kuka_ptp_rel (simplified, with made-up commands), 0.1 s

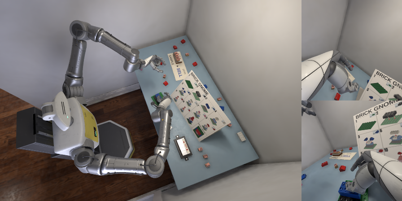R joints 81 43 -81 92 -128 19 -76, 666 96 832, -3 81 -59, 99 10 8, 22, tips 14 25 133, 16 81 136, 7 47 80, -11 44 71. L joints 136 65 -122 107 -118 51 -24, 701 184 1068, 65 -48 -58, -60 -80 -1, 27, tips 14 -21 134, 16 -80 135, 7 -47 80, -11 -43 71. Torso joints 526. Base. Camera 463 -411 1959, 8 40 -91, 95 -32 -5

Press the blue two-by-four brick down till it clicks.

R: PTP_REL {A1 0.45, A2 0.18, A3 -0.13, A4 0.11, A5 0.49, A6 0.04, A7 -0.07}
R: GRIP(29.3)
R: SET_thumb({thumb_x 0.0, thumb_y -1.0, thumb_z 0.0})
L: GRIP(26.2)
